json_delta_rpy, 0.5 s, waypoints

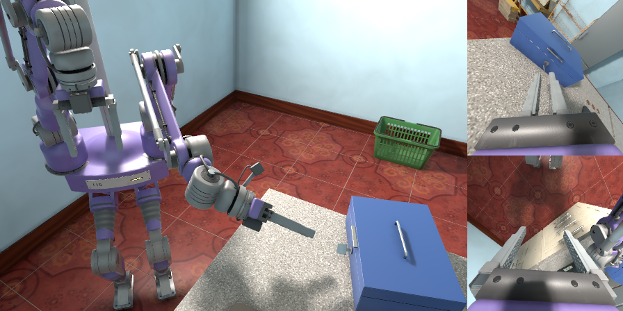R 453 40 1103, 0 0 -100, 0 100 0, 80. L 646 445 940, 39 84 -38, 74 -5 67, 16. Camera 1103 165 1486, -80 21 -56, 25 97 0

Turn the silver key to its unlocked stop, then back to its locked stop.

{"right": {"position": {"x": 0.1, "y": 0.0, "z": -0.1}}, "left": {"position": {"x": 32.7, "y": 66.8, "z": -35.0}, "rotation": {"roll": 10.5, "pitch": -3.6, "yaw": -1.2}}}
